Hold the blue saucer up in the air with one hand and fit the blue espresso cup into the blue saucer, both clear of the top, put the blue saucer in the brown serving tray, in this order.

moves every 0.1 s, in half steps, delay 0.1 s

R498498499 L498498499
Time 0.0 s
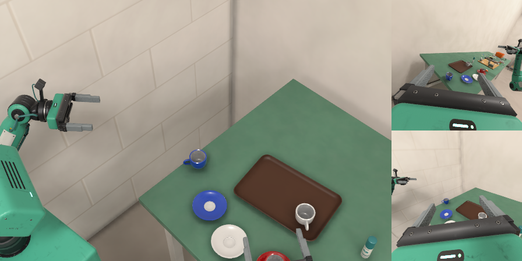C550 R532745378490512599599491512110e504823304 L413759486600508496497493400110e306825455

R498496499 L498496499
R498488499e500488500 L498488499e500488500
R499476498e500476500 L499476498e502478499
R499464498e498466501 L499464498e502466499
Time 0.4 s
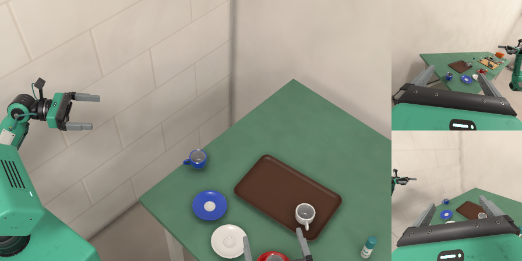C550 R532744378490512599599491512110e504822304 L413758486600508496497493400110e306824456

R498456499e502458499 L498456499e501458502
R498446499e508450500 L498448499e500452508
R498444499e510450499 L498446499e501452510
R498450499e504454501 L498450499e502454506
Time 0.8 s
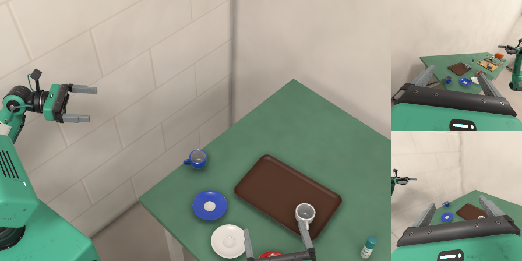C550 R532734378490512599599491511110e505813304 L413748486600508496497493400110e306815456

R498456499e498458501 L498454499e500456500
R498456499e498458501 L498456499e501456498
R498456499e500458500 L499456498e502458499
R498458499e498458501 L499458498e502458499
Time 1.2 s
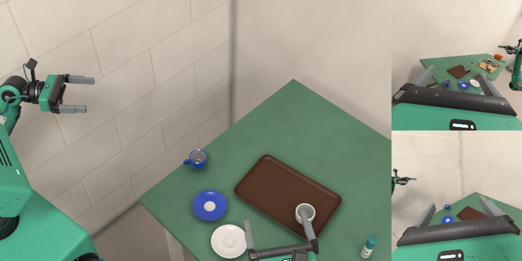C550 R532724378490512599599491512110e506804304 L413738486600508496497493400110e306806457

R498458499e498458501 L498458499e500458500
R498456499e500458500 L498456499e500458500
R498454499e502456501 L498454499e501456502
R499454498e502456501 L498454499e501456502
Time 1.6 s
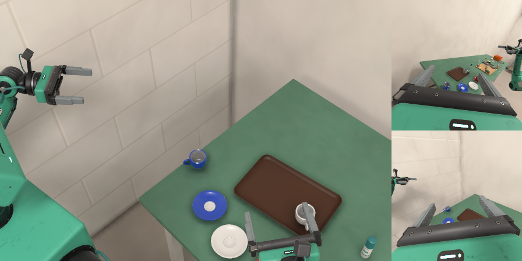C550 R532715378490512599599491512110e505795304 L413729486600508496497493400110e306797457

R499456498e500458500 L498456499e500458500
R498458499e498458501 L498458499e502458499
R498456499e498458501 L498458499e502458499
R498456499e500456500 L498456499e502458499
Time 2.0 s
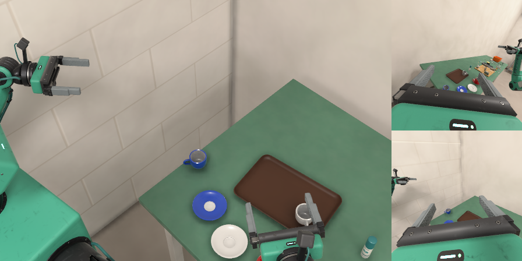C550 R532707378490512599599491512110e505786304 L413721486600508496497493400110e306788457

R498454499e500456500 L498454499e501456502
R498456499e498458501 L499456498e500458500
R498462499e492462502 L499464498e500460494
R498474499e488472503 L498476499e500470487
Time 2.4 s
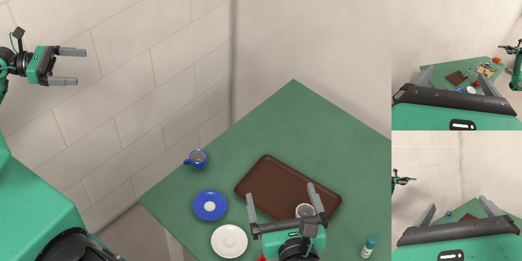C550 R532697378490512599599491512110e505777304 L414712486600508496497493400110e306779457

R498486499 L498486499
L498494499
hold
hold
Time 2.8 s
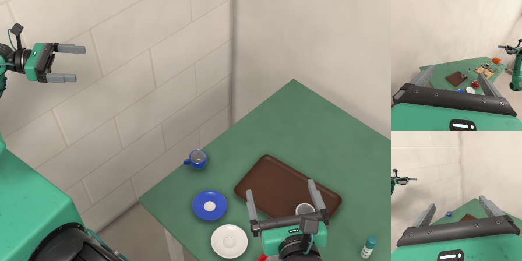C550 R532695378490512599599491511110e504773304 L414710486600508496497493400110e306775455

hold
R495500497 L499500496
R490512503500496494500 L508512498
R484530511498492488500 L520530498501500498500
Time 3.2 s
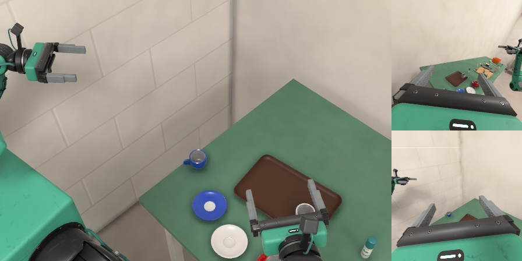C550 R532696378489512599599490512110e504773304 L414710486600508496497493400110e306775455

R473554521496486480500 L539554499501502498500
R464574527496482474500 L554574499501502498500
R459584531497480470500 L560584499502502499500
R457586532495482468500 L560588497502502499500
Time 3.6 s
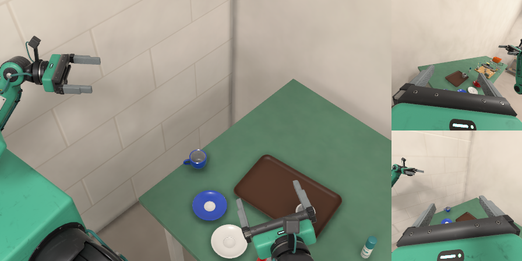C550 R526709383481516597594475522110e497779306 L423722487600506495495494400110e310780450

R457588532495482468500e442532509 L560588497502502501500
R457590532495482468500e442530509 L562588496504502505500
R458592533494484466500e440526503 L562588498505502509500
R458594535492486467460e439522497 L562590498503502512500
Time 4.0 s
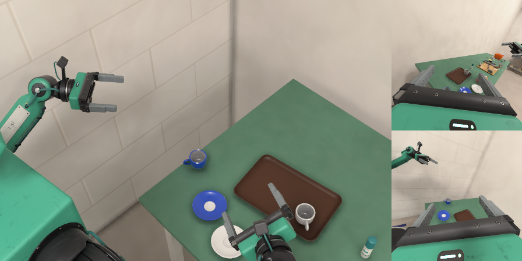C550 R518728390474524593582455534110e484786307 L437741487599508493494496400110e317786443

R460596535492488467460e438518495 L560590499504502513500
R460596533492488467460e438516494 L560590497503502516474
R460596535492492467460 L560592497504502522500
R460594535493496469460 L560592497504502526500e546504514
